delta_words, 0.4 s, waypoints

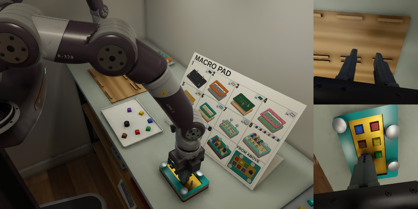R 78 642 440, -1 100 0, 86 1 51, 3. L -258 563 1086, 0 100 -1, -41 0 91, 36. Base. Camera 683, -1 63 78, 100 1 0

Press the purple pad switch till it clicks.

R left 2 down 14 tipaway 0 close 3 L left 1 B500500500
